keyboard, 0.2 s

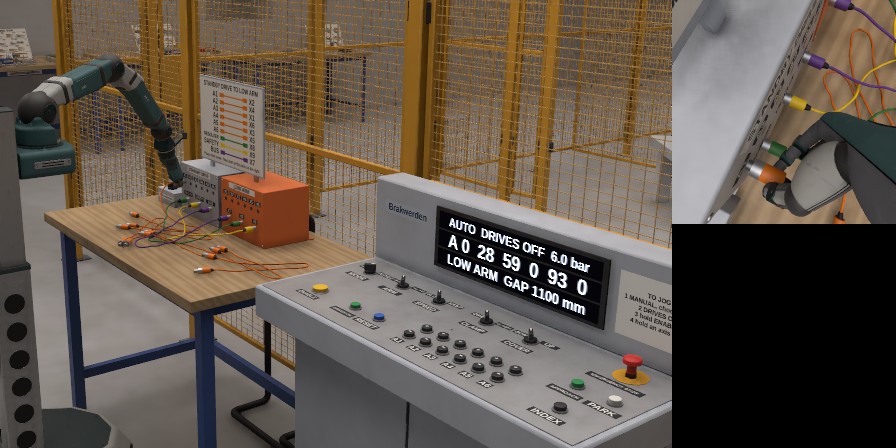R -589 842 3406, -11 65 75, 37 73 -58, 6, tips 16 32 124, 17 60 126, 7 45 63. Base. Camera 1824, 0 28 96, 100 -2 0

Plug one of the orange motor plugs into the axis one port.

> d5 w4 x6 thumb 1 7 -5 index 2 -8 -7
